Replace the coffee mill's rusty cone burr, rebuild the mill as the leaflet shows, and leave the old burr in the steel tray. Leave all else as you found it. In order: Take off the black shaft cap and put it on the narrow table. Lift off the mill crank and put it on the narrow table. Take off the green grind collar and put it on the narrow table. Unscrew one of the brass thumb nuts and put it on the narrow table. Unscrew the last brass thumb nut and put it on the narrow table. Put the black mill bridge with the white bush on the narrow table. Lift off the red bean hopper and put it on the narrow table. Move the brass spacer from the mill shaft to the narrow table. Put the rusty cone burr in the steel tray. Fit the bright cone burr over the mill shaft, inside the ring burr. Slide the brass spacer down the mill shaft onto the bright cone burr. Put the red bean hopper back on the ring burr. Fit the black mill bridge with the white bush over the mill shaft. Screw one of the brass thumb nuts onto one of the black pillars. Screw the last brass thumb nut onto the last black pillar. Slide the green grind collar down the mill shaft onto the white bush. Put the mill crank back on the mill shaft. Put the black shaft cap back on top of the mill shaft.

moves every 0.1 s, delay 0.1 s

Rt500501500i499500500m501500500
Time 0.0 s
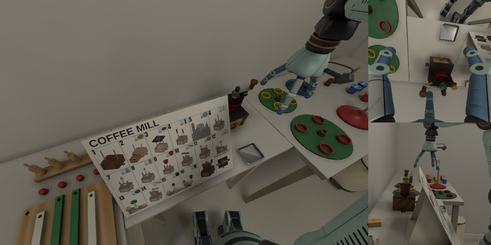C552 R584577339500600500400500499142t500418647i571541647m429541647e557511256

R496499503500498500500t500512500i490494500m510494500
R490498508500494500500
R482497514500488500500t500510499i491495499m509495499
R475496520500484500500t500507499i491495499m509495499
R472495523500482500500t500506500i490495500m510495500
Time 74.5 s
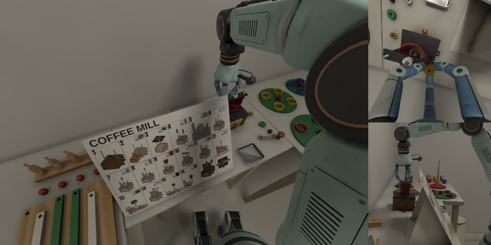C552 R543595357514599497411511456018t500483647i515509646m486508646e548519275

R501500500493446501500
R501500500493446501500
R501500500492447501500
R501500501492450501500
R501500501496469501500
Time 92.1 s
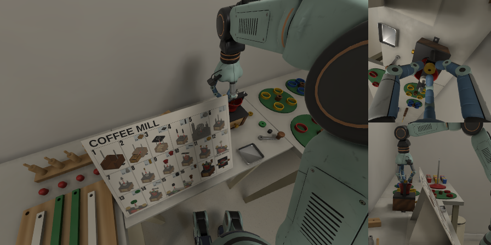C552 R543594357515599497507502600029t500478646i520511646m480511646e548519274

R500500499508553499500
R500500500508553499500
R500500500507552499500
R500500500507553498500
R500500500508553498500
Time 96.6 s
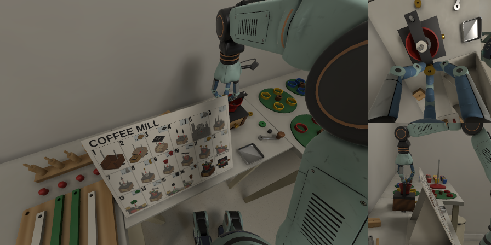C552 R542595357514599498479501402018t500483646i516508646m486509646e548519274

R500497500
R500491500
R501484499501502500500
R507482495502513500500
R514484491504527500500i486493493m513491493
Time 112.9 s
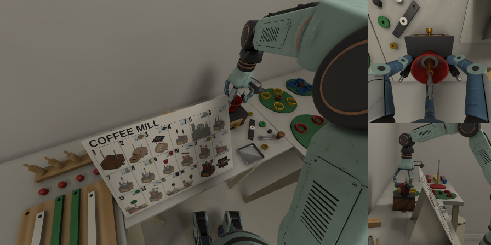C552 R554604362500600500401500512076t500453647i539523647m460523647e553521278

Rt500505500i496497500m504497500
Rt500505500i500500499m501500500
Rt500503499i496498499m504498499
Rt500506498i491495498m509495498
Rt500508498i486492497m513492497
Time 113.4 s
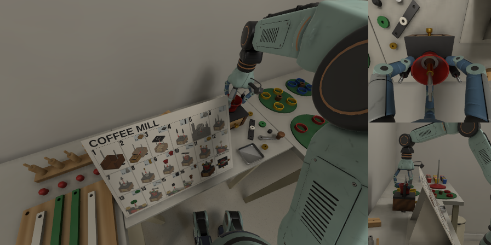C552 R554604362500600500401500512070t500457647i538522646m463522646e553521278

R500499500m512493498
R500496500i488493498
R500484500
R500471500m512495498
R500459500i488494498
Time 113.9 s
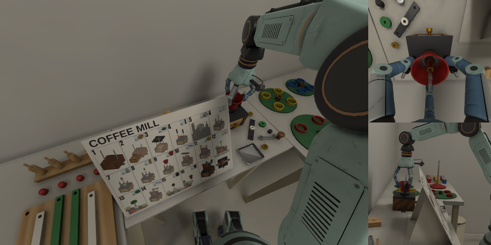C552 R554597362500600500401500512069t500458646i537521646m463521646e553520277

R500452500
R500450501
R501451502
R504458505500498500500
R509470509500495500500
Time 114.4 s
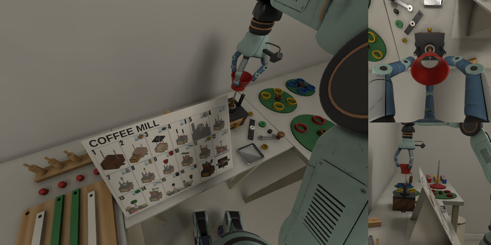C552 R556570363500600500400500510069t500458646i537521646m463521646e554520277

R517490517500491500500
R523509523500488500500
R525526526500487500500
R525535525500486500500
R523539523500487500500
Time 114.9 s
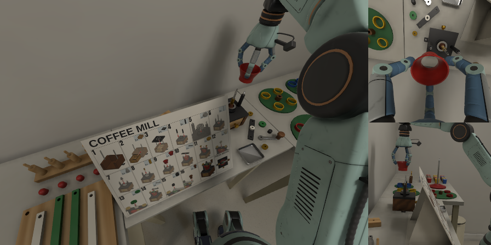C552 R568580375500600499401499487069t500458646i537521646m463521646e558530289

R521542520500489500500
R518544518501490500500
R516545516501491499500
R514546514501493499500
R512548512500494500500
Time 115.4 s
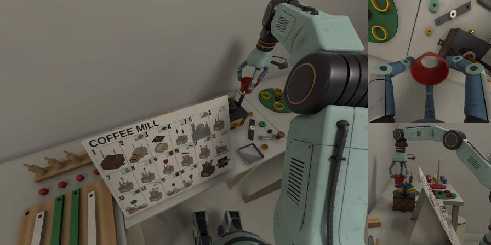C552 R577605385500600500405500470069t500458646i537521646m463521646e563540299

R509548509500495500500
R507545506501497500500i487495498
R504537503501498500500
R501528501
R500518500
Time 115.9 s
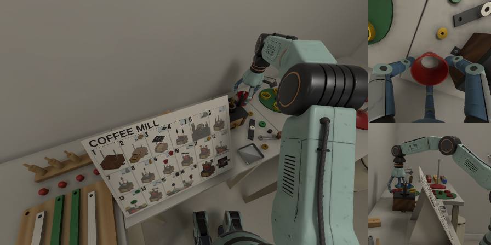C552 R580625387500600500406499465069t500458646i537522647m463521646e564546303

R500510499
R500504500
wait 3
R500500500t500504499i493497499m506497499
R500501500t500499500i499500500m501500500
Rt500498500i502501500m498501500
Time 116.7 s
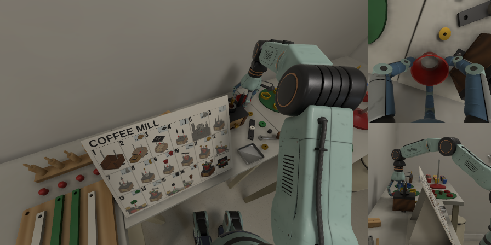C552 R580627387500600500406500465070t500458646i537522647m463522647e564547304

Rt500496500i504502500m497502500
Rt500491500i508504500m492504500
R500499500m493504500
R500492500i504502500m495503500
R500484500m499501500
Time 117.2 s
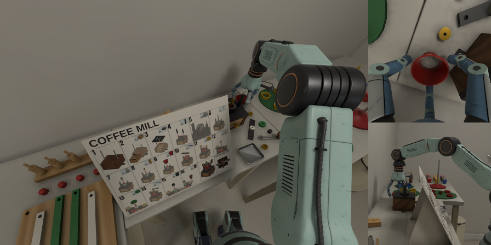C552 R580627387500600500406500465087t500449646i545526647m456526647e564546304

R500484500
R500488500
R500494500
hold
hold
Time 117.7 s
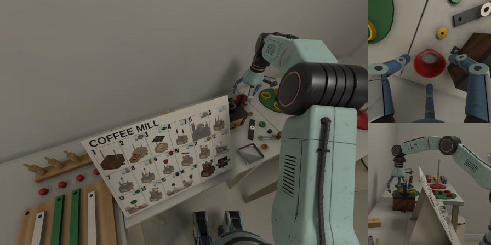C552 R580620387500600500406500466088t500448646i545526647m455526647e564545303

R500489500t500506500i495497500m505497500
R499476499500501500500t500512500i490494500m510494500
R496463496500503500500t500512500i490494500m510494500
R493454493500504500500t500512500i490494500m510494500
R489450489500505500500t500512500i489494500m510494500
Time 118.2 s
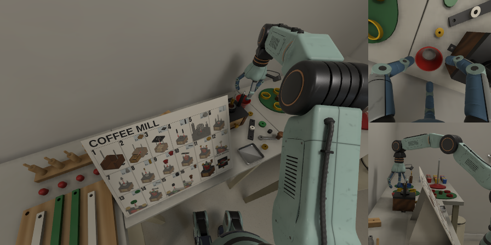C552 R578605386500600500405500469064t500461646i535520647m465520647e563541300

R486451486500507500500t500512500i489494500m511494500
R482453483499509500500t500512500i489494500m511494500
R479456480499511500500t500502500i498499500m502499500
R475461476499513500500t500504499i494496498m506496498
R472468472500515500500t500504500i495497500m505497500
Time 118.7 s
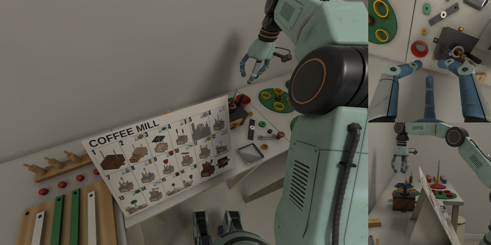C552 R567581375500600500401500487038t500473646i524514647m476514646e558530290

R472486472500515500500t500503500i496497499m504498499
R474505473499514500500t500505498i493496497m507496497
R479526479499512501500t500501500i498499500m502499500
R486541486500508501500t500504499i495498499m504497499
R493544493500504500500t500499501i502501501m498501501
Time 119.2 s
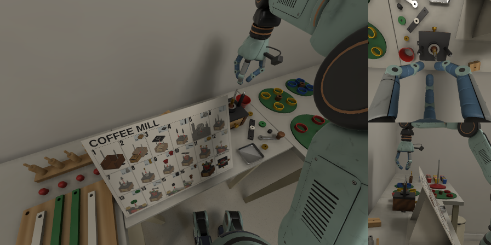C552 R556584364500600500400500510024t500479645i517510645m483510645e554520276

R497539497t500503499i496498499m503498499
R499528499t500498501i503502501m498502501
R500517499
R501509500
Ri502501501m498501501
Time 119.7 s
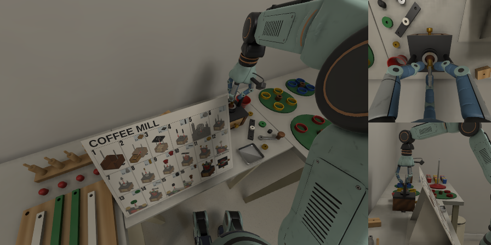C552 R554601362500600500401500512026t500478646i518511646m482511646e553520277

R500501500
hold
hold
hold
R500502500t500504500i496497500m504497500
R499504499
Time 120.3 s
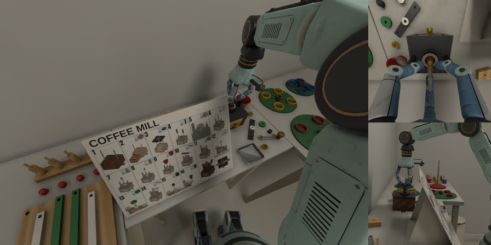C552 R554601362500600500401500512024t500480646i518510647m482510647e553520277

R499505499t500505500i496497500m504497500
R499503499t500504500i495498500m504498500
Rt500504500i495498500m504498500
R500500500t500504500i495498500m504498500
Rt500504500i495497500m505497500
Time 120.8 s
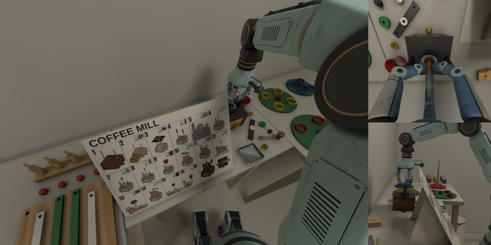C552 R554603362500600500401500512012t500486647i511507647m488507647e553520277

Rt500505500i495497500m505497500
Rt500502498i496497497m504498497
Rt500505496i492495494m508496494
Rt500508495i489493492m511494492
R500497500m510494494
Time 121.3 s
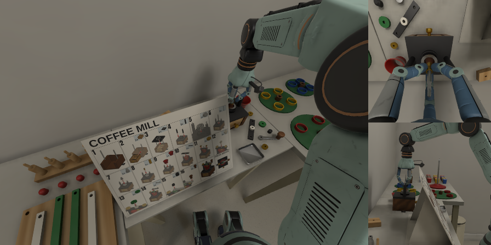C552 R554603362500600500401500512009t500487646i510506646m489506646e553520277

R500489500i490494494
R500479500
R500469500
R500461501
R500459501
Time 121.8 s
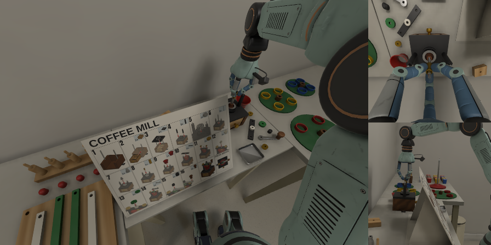C552 R554589362500600501401500512008t500487646i510506646m489506646e553519275

R501461500
R508472501
R518486503499501500500
R530505505499502500500
R539522505500502500500
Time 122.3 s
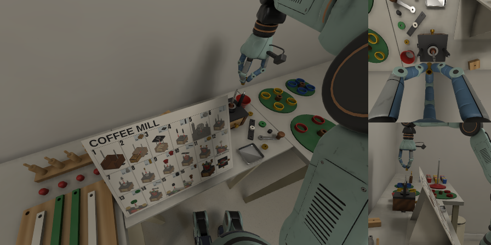C552 R562578363500600500401500513008t500487646i510506646m489506646e555520277

R543533505500502500500
R541537505500502500500
R538540505
R536541505501501499500
R535544504501502499500
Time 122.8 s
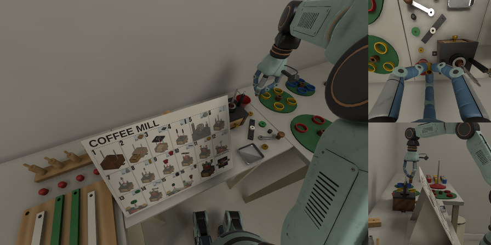C552 R583599366500600500401500516008t500487646i510506646m489506646e563525282

R532545503500502500500
R529547503500502500500
R524547503i491493494m509494495
R518544502
R511537501
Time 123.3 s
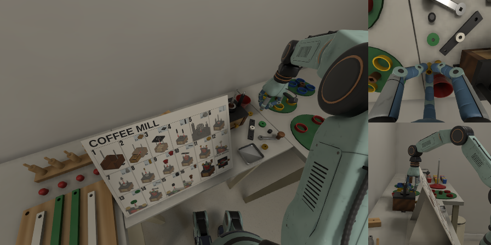C552 R599626368499600500402499519008t500487646i510506646m489505646e570533291

R505526500
R501515500
R500506500
hold
R500500500
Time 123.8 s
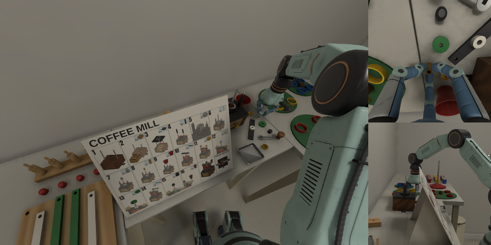C552 R599632368500600500402500519008t500487646i510506646m489505646e571535293

hold
Rt500507497i493495496m506496497
Rt500502499i498498499m502499499
R500501500t500499500i501501500m499501500
Rt500497500i503501500m497502500
R500499500t500495500i504502500m496502500
R499491500t500491500i509505500m492505500
